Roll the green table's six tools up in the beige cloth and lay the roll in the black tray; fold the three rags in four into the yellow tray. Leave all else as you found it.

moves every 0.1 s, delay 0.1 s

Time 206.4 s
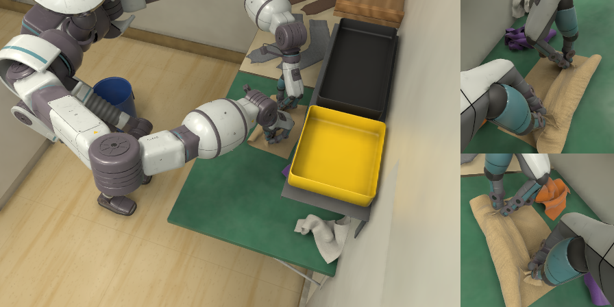C556 R534772452477597508594520528000t519552653i531562655m503560655e433688371 L546769487477597508454482587000t521453654i531436655m507439655e496705607

hold
hold
L500500500
Rt507535483 Li498527488
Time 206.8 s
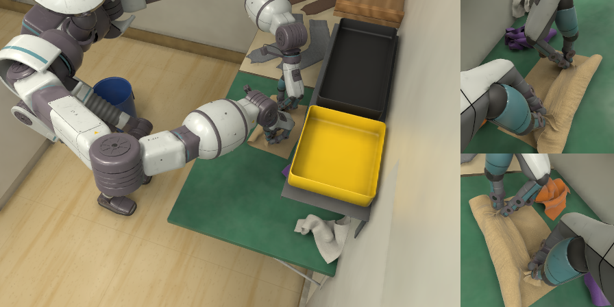C556 R534772452477597508594520528000t519552653i531562655m503560655e433688371 L546769487477597508454482587000t521453654i531436655m507439655e496706607

Rt506523489i498486493m503496496 Lt503474488i498516492m499505495
Rt504499497i500507500m502512500 Lt501496497i499494500m498489500
Rt503483500i500519500m501520500 Lt501512499i500483500m499483500
Rt504478501i500520501m501516500 Lt502516500i501480501m500484500
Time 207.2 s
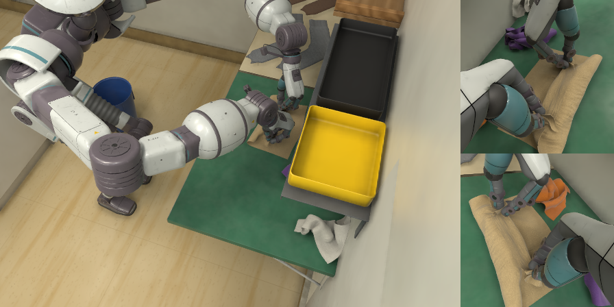C556 R534772452477597508594520527000t520550651i530568655m505570654e433688371 L546769487477597508454482587001t521452652i529431655m506431654e496706607

Rt503478502i500520499m501515500 Lt501518501i501482499m500485500
Rt500491501i500508500m501507500 Lt500508500i501492499m500492500
Rt499499500i500501499 Lt500502500i500499499
Rt499502500 Lt500499500
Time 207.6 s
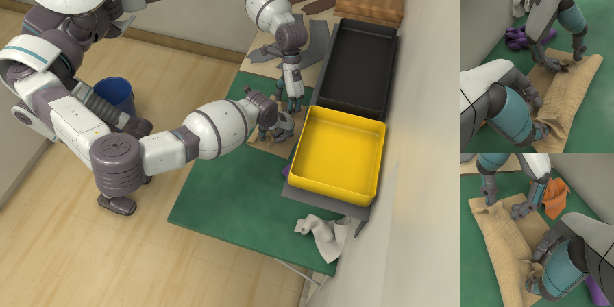C556 R534772452477597508594520527033t522531653i530585655m506584654e433688371 L546770487477597508454482587032t521468653i530415654m506417654e496706607

Ri500498500
hold
hold
hold
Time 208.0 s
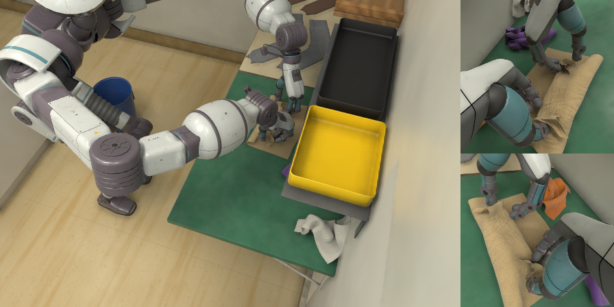C556 R534772452477597508594520527031t521532653i530583655m506584654e433688371 L546770487477597508454482587031t521467653i530416654m506417654e496706607

R500497500 L500497500
R499493500500500499500 L499494501500500499500
R498487499499500497500 L498489502499500497500
R497485499499500496500 L497487503499500496500
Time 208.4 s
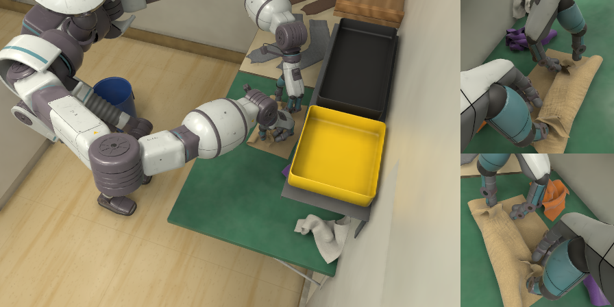C556 R533769452479597508594518527031t521532653i530583655m506584654e432687370 L546767487479598507454483587031t521467653i530416654m506417654e495705608

R497484500499500496500 L498485504499500496500
R496486501499500497500t500498500i500502500m500502500e495488498 L498486504499500497500t500501500i500499500m500499500e498497505
R497489501498501497500t500497500i500503500m500503500 L497488506499500497500e495493510
R496492502t500498500i500502500m500502500 L495490508499499497500t500502500m500498500
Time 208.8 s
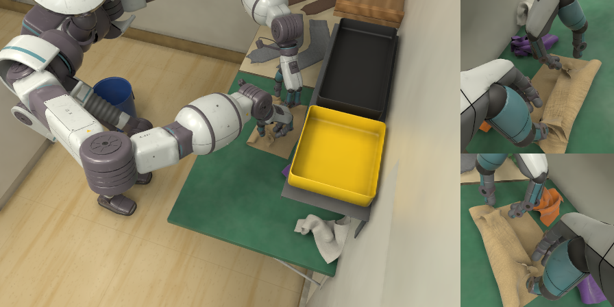C556 R532764452484599506595514526033t521531653i530585655m506585654e429683369 L545762489484599506453487588032t521468653i530416654m506416654e494703612

R494491503499503498500t500496500i500504500m500504500 L493489512499498497500i500499500
R492493504499504497500t500499500i500501500m500501500 L490490515499497497500t500502500i500498500m500498500
R491493505498505497500t500496500i500504500m500504500 L489490518499496497500
R490493507498506497500t500499500i500501500m500501500 L487490521500496497500t500502500i500498500m500498500
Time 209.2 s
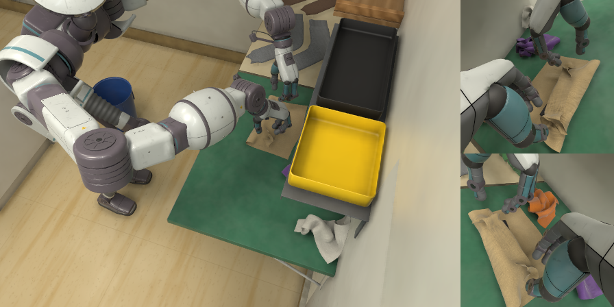C556 R529760454489599504597510520040t521528653i530588655m506589654e427679369 L541757496489599504448491585036t521470653i530414654m506414654e489701620

R490493508498507498500t500495500i500504500m500504500 L486490523500495497500
R489493508498508498500t500499500i500501500m500501500 L485490525499495497500t500502500i500498500m500498500
R488494508498508498500t501496500i500504500m500504500e498487503 L484490526499494498500e479494527
R488495508498509497500t501499500i500501500m500501500e498486503 L484490527500494498500t500502500i500498500m500498500
